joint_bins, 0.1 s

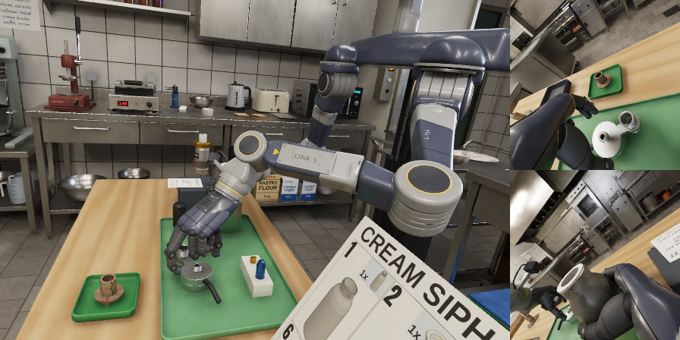R joints 88 24 -122 101 35 -6 69, 477 6 956, 27 95 -17, 96 -27 0, 65, tips 16 10 125, 21 91 126, 4 89 125, -12 92 121, -27 93 108. L joints 41 61 -87 85 27 -77 70, 585 214 903, 0 0 -100, -92 -40 0, 75, tips 15 -2 124, 24 -92 125, 6 -92 125, -10 -40 66, -21 -39 59. Torso joints 622. Base. Camera 664 758 1266, -30 -90 -30, -95 29 9

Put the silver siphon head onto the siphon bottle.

128 128 128 128 128 128 128 134 128 128 128 128 128 128 128 128 128 128 128 128 128 128 128 128 125 126 125 125 132 129 200 128 128 128 128 128 128 128 128 128 128 128 128 128 128 128 128 128 128 128
